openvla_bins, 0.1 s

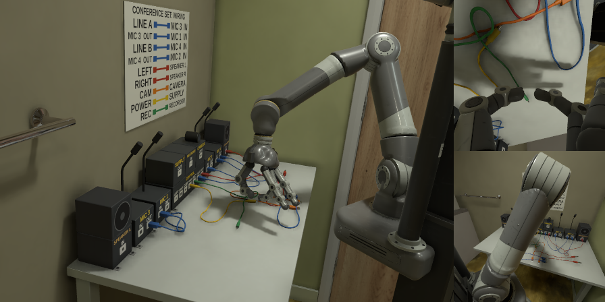R 92 152 1209, -11 99 11, 79 15 -59, 17, tips 0 -21 158, 30 125 157, 0 19 160, -30 122 159. Camera 574, 7 -95 -30

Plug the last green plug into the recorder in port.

127 128 127 128 128 128 33 128 128 128 128 128 128 128 128 128 128 128 128
